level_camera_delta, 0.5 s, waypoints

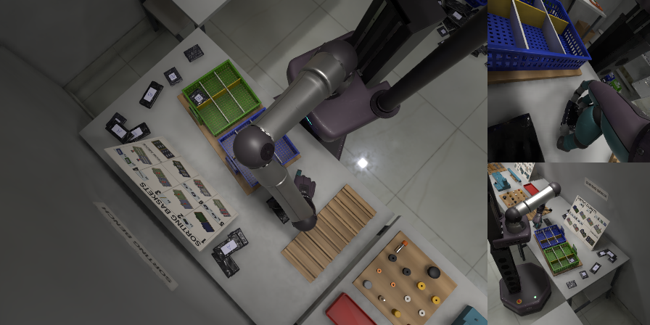R 196 1212 107, 0 100 0, 21 0 98, 30, tips 16 16 109, 16 78 108, 6 45 63, -10 42 56, -22 42 51. Base. Camera 1972, 0 99 16, 100 0 0

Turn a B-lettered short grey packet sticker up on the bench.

R500482500500500500485t501506499i501494499m500499503r500500502l501499502 B500500500
